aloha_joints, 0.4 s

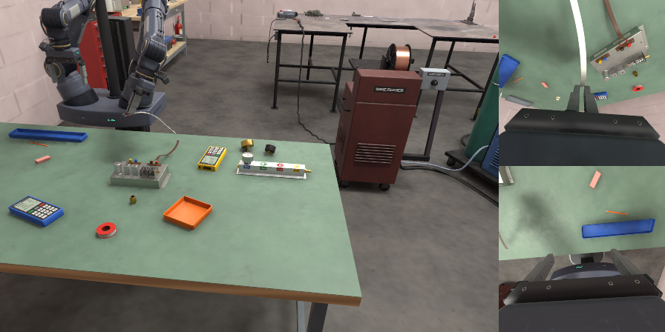R joints 92 -51 102 87 30 86 10, 376 30 260, 0 0 -100, 0 -100 0, 110. L joints 3 15 -19 92 17 56 104, 504 317 209, 35 -36 -87, 71 70 0, 8. Torso joints 516. Base. Camera 1637 842 697, -85 -7 -52, -10 99 3
[0.046, 0.261, -0.333, 1.602, 0.294, 0.983, 1.809, 0.07, 1.604, -0.892, 1.784, 1.515, 0.526, 1.499, 0.180, 1.00, 0.516, 0.000, 0.000, 0.000]

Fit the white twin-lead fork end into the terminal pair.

[-0.118, 0.231, -0.458, 1.810, 0.145, 0.600, 2.376, 0.00, 1.605, -0.892, 1.785, 1.514, 0.526, 1.499, 0.180, 1.00, 0.516, 0.000, 0.000, 0.000]
